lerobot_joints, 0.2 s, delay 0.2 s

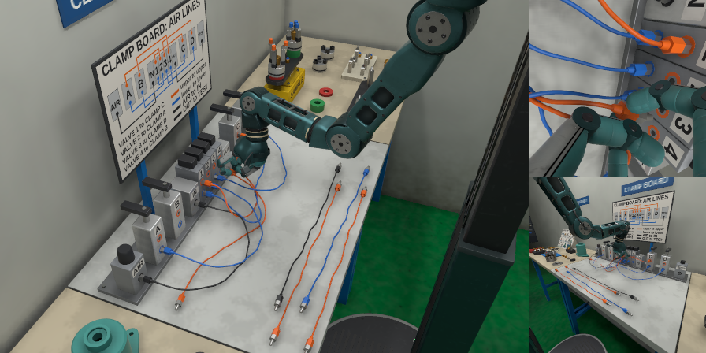R joints 9 19 79 15 -111 6, 538 -23 87, 49 10 -87, 84 -31 44, 24, tips 0 29 104, 15 9 135, -12 7 136. Torso joints 840. Base. Camera 28 923 973, 31 -71 -64, -92 -40 0
{"j1.pos": 9.5, "j2.pos": 19.4, "j3.pos": 79.0, "j4.pos": 15.3, "j5.pos": -110.5, "j6.pos": 6.3, "grip.pos": 16, "thumb_x.pos": 0.0, "thumb_y.pos": 28.9, "thumb_z.pos": 104.3, "index_x.pos": 15.4, "index_y.pos": 8.9, "index_z.pos": 134.5, "middle_x.pos": -11.7, "middle_y.pos": 6.8, "middle_z.pos": 136.3, "t1.pos": 839.8, "forward.pos": 0.0, "left.pos": 0.0, "turn_left.pos": 0.0}

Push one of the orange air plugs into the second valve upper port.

{"j1.pos": 9.7, "j2.pos": 25.1, "j3.pos": 68.9, "j4.pos": 15.1, "j5.pos": -111.1, "j6.pos": -9.0, "grip.pos": 6, "thumb_x.pos": 0.0, "thumb_y.pos": 29.0, "thumb_z.pos": 103.8, "index_x.pos": 5.8, "index_y.pos": 3.7, "index_z.pos": 127.8, "middle_x.pos": -3.8, "middle_y.pos": 2.6, "middle_z.pos": 130.5, "t1.pos": 839.8, "forward.pos": 0.0, "left.pos": 0.0, "turn_left.pos": 0.0}
